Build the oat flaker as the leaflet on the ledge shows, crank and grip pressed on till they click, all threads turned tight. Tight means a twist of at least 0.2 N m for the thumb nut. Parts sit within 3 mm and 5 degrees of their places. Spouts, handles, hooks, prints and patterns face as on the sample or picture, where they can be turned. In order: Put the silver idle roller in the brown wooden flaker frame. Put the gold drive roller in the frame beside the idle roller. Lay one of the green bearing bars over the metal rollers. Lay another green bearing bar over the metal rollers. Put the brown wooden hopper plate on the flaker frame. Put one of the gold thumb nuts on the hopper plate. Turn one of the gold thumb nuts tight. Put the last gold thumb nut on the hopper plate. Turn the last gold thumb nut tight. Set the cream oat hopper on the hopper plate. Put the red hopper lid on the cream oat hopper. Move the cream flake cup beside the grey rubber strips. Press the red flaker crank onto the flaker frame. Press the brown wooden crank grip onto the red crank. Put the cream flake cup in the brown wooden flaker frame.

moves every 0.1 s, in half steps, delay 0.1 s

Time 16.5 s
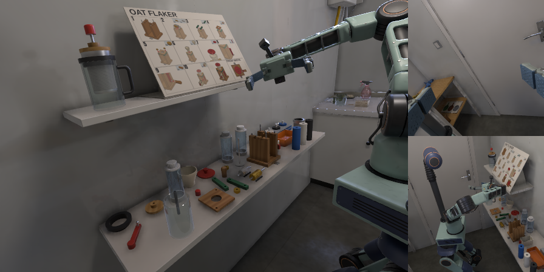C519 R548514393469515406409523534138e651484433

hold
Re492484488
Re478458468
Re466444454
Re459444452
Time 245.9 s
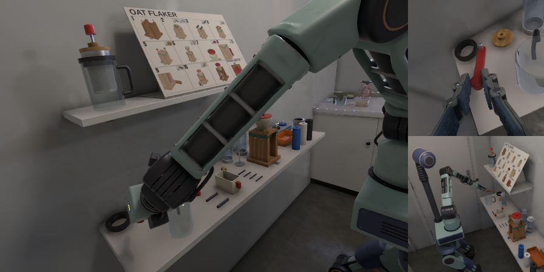C519 R450583363448566555582520553020e556484327

R548456521463492522500
R544466519468492515500
R541474521470494512500e551488458
R540472518470494510500e542502448
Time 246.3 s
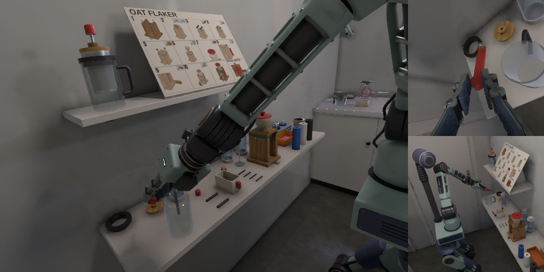C519 R460573367434568533573547549020e572470329

R544460524467494513500e540484492
R553454534461492512500e540456552
R559454541457490511500
R563456542457490507500
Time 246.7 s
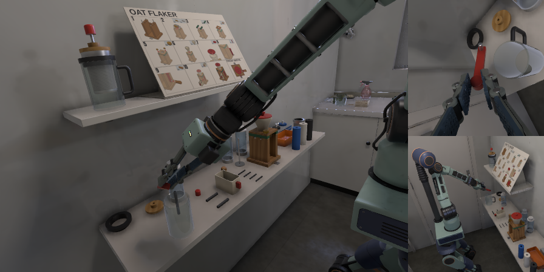C519 R471566372427567510566565538020e581466327

R566456545455490504500e541456609
R570456547456490502500e530474587
R573458550456490498500e512488567
R577458556455490495500e488500551
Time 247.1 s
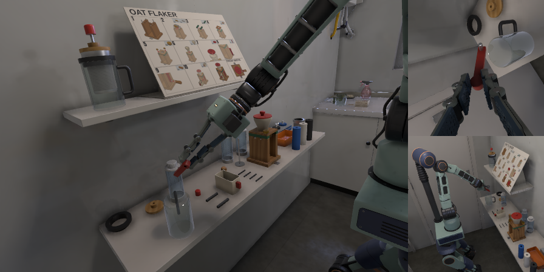C519 R486557381424563483560578519020e590456349

R582460560454490492500e460510542
R584462561453490488500e439520545
R583466563456490485500e427530555
R584470565458490486500e426536568
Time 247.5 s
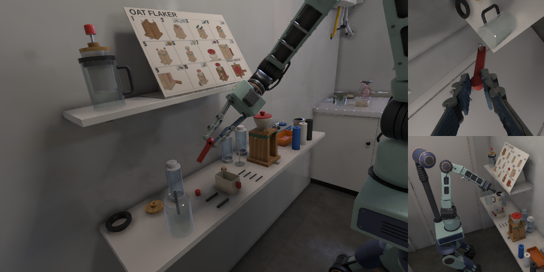C519 R504548393430556457564577496020e584457359

R585472568468492488500e444534572
R584476570478492491500
R582478571489494496500
R581484573e511508569
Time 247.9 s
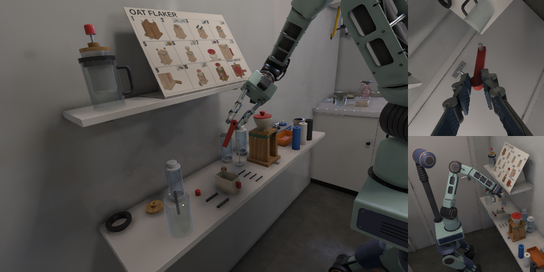C519 R523541407438550440571568483020e573464373

R583488573e530502570
R584488576e533504569
R582492575501502498500e536508568
R580496575501504498500e538510567
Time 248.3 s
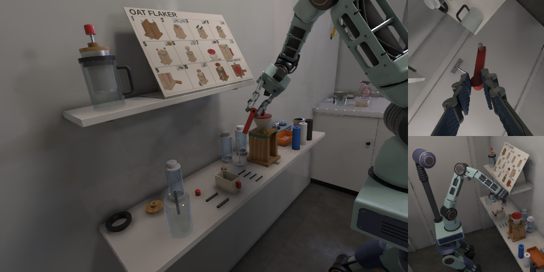C519 R541538423439549438572568483020e578465388

R579500576503506499500e536514566
R578502576503506499500e539516565
R575506577503508499500e545518565
R574510579503512499500e546522563
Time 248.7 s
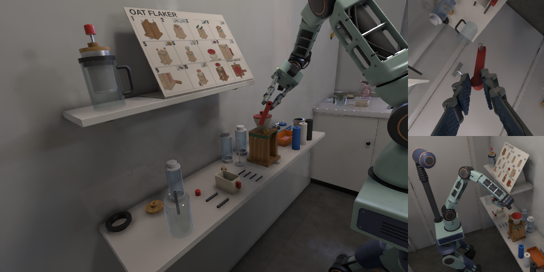C519 R559538439437550441572567481020e586468402

R574516579503514499500e545526561
R572520578503514499500e549528560
R568524578503516497500e549530556
R567530582503520497500e545536554
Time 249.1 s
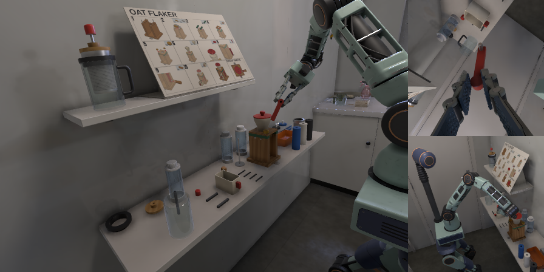C519 R576541456433552447571566475020e596473416

R560538582503522497500e551536550
R558544583503524497500e555536545
R552550581506524496500
R546558580506526496500
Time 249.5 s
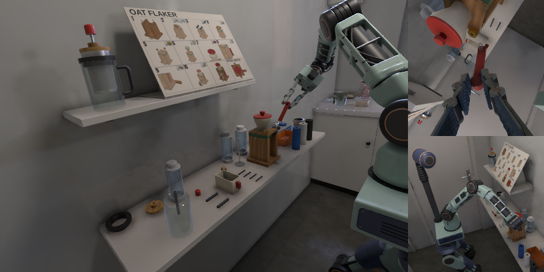C519 R590549474427554459568565466020e608482428

R533568580506528496500
R524578576506530496500
R504586566506530496500
R485590554504528495500
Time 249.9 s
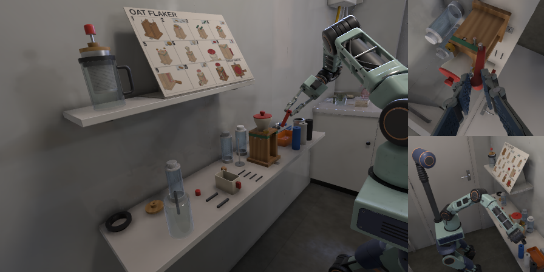C519 R599563491422557476562565455020e614492436

R459586533504524495500
R441574513504518495500
R443552497
R459528490501504498500
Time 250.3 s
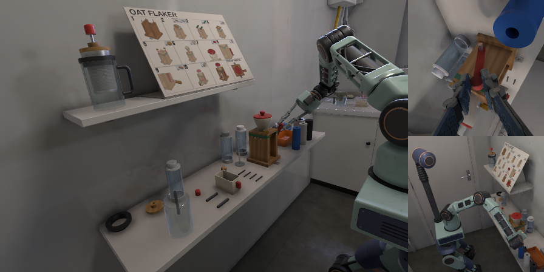C519 R592581500420559491554565447020e611497439

R480512492
hold
hold
hold
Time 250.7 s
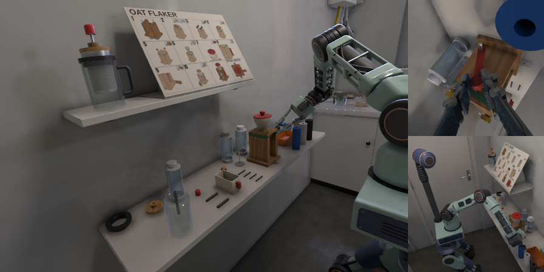C519 R586585498420560493554565446020e607496438

R498500499
R494500498
R491500494
R492500493
R494500493
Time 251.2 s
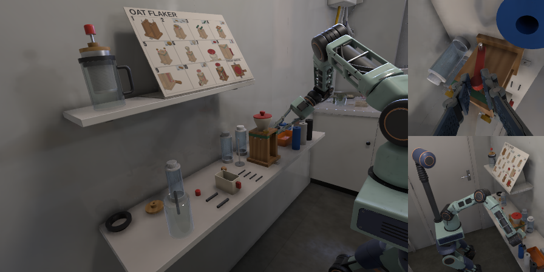C519 R585585498420560493554565446020e607495438

R493500495499498502500
R491500494
R492500493
R492498493
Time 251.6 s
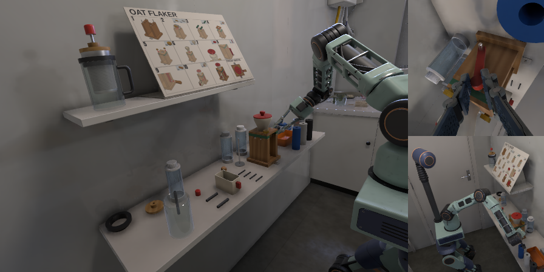C519 R584585496420559492554565446020e606495437

R492500493
R492500493
R493500491
R492500493
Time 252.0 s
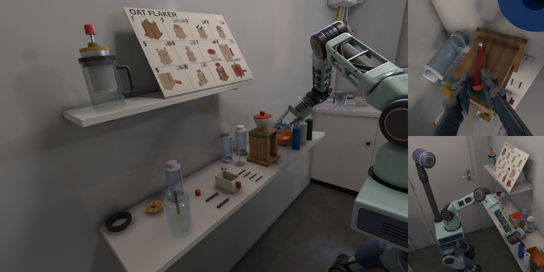C519 R582585495420559492554565446020e605494436

hold
R500500500
hold
hold
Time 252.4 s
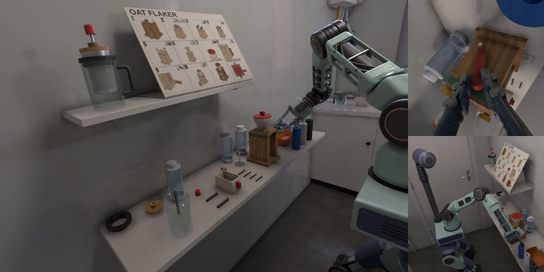C519 R582585494420559492553565446020e605493436

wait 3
R503498503
R506498507
hold
hold
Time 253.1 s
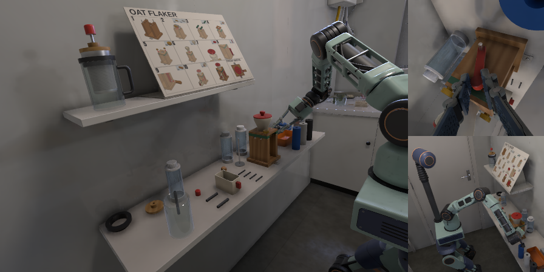C519 R582585495420559492554565447020e605494437

R504500501497500497500
R502500501496502494500
R502500501496500494500
R501498503496500494500
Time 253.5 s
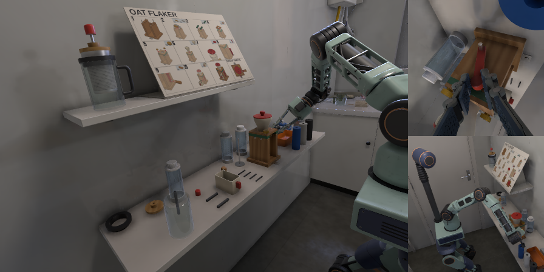C519 R582585495421561491555563445020e605494436

hold
hold
R502500501
hold
R502500501500500500512
